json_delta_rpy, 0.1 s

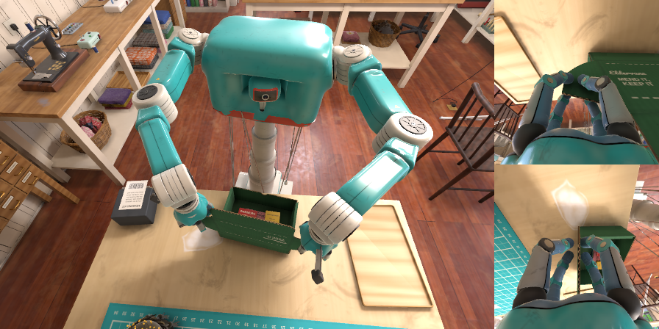R 573 -81 1083, -7 0 -100, -70 71 5, 20, tips 0 -15 123, 16 0 124, 0 18 123, -16 0 123. L 570 228 1084, -7 1 -100, 70 -71 -6, 13, tips 0 12 124, 15 0 124, 0 -15 124, -16 0 123. Base. Camera 775 121 1683, -56 -16 -81, -24 97 -2

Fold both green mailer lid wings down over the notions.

{"right": {"grip": 0.09, "thumb": {"thumb_x": 0.0, "thumb_y": 1.4, "thumb_z": 0.0}, "index": {"index_x": -1.5, "index_y": 0.0, "index_z": -0.4}, "middle": {"middle_x": 0.0, "middle_y": -1.6, "middle_z": 0.0}, "ring": {"ring_x": 1.8, "ring_y": 0.0, "ring_z": -0.5}}, "left": {"grip": 0.00, "thumb": {"thumb_x": 0.0, "thumb_y": -2.1, "thumb_z": -0.4}, "index": {"index_x": -1.6, "index_y": 0.0, "index_z": -0.4}, "middle": {"middle_x": 0.0, "middle_y": 2.0, "middle_z": -0.4}, "ring": {"ring_x": 1.8, "ring_y": 0.0, "ring_z": -0.5}}}
